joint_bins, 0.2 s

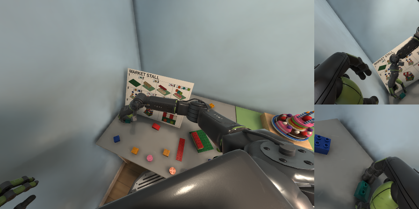R joints 53 16 -73 74 -114 49 162, 503 45 21, 0 2 -100, 38 92 2, 42, tips 15 18 124, 24 75 125, 6 75 125, -10 40 66, -21 39 60. L joints 54 133 -110 135 23 58 29, 199 303 270, 55 -54 -64, -45 46 -77, 42, tips 15 -18 124, 24 -76 126, 6 -75 125, -10 -40 66, -21 -39 59. Torso joints 413. Base. Head -19 51. Camera 93 -23 636, 60 -21 -77, -32 -95 0

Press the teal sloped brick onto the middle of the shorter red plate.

128 128 128 128 128 128 128 55 128 138 128 128 118 128 128 120 128 128 128 128 128 128 128 128 128 128 128 128 128 128 113 128 128 128 128 128 128 128 128 128 128 128 128 128 128 128 128 128 128 128 128 128
